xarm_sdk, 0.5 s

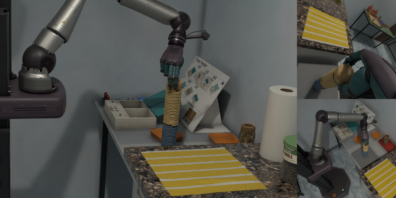R 538 -91 322, 1 0 -100, -47 -88 0, 47, tips 14 15 124, 24 77 126, 7 78 126, -10 43 56, -22 42 51. Base. Camera -32 -1716 788, 27 92 -30, 96 -26 8
arm.set_servo_cartesian([537.9, -91.3, 322.1, -179.8, -0.7, -28.3])
arm.set_gripper_position(420)
arm.move_thumb(13.6, 15.0, 124.4)
arm.move_index(24.4, 77.1, 125.9)
arm.move_middle(6.6, 77.9, 125.8)
arm.move_ring(-10.3, 43.1, 56.1)
arm.move_little(-21.9, 41.6, 51.3)
base.move(0.0, 0.0, 0.0)

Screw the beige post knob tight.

arm.set_servo_cartesian([537.9, -91.1, 322.3, -180.1, 0.1, -69.9])
arm.set_gripper_position(282)
arm.move_thumb(20.0, 45.1, 117.3)
arm.move_index(22.4, 63.2, 123.5)
arm.move_middle(6.0, 61.7, 121.4)
arm.move_ring(-10.6, 42.7, 55.6)
arm.move_little(-21.2, 40.7, 52.1)
base.move(0.0, 0.1, 0.0)
